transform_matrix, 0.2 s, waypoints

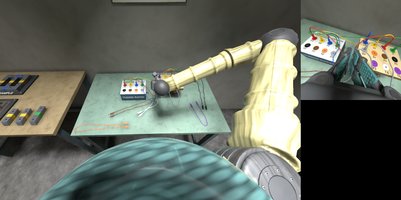R 680 -212 231, 78 -8 -61, -17 -98 -9, 6. Base. Head -16 53. Camera 121 -21 809, 58 -17 -80, -28 -96 0
matrix: 0.596 -0.170 0.784 0.680 -0.172 -0.982 -0.083 -0.212 0.784 -0.085 -0.615 0.231; gripper: 0.006
base: 0.000 0.000 0.000
head: -0.279 0.924

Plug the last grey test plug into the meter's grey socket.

matrix: 0.355 -0.122 0.927 0.717 -0.053 -0.992 -0.110 -0.172 0.933 -0.010 -0.358 0.246; gripper: 0.000
head: -0.278 0.924
